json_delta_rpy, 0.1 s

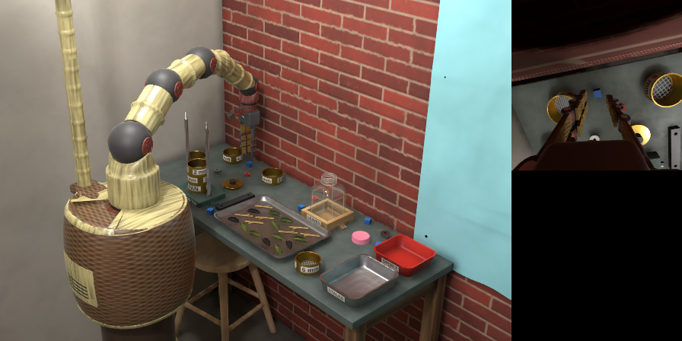R 773 293 833, 1 0 -100, -22 -98 0, 40. Base. Camera -989 -1632 2046, 61 65 -45, 73 -68 0

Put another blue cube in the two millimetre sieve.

{"arm": {"position": {"x": 0.6, "y": 0.2, "z": -8.4}, "rotation": {"roll": 0.0, "pitch": 0.0, "yaw": 2.9}}}
